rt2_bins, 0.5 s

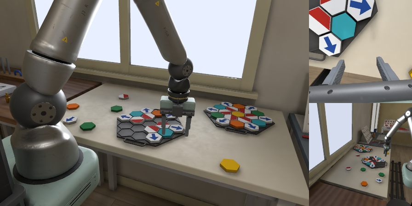R 348 -246 910, 0 1 -100, 29 -96 -1, 68. Base. Camera -302 -412 1295, 86 33 -39, 37 -93 3

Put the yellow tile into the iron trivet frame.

0 114 32 121 127 128 190 98 128 128 128
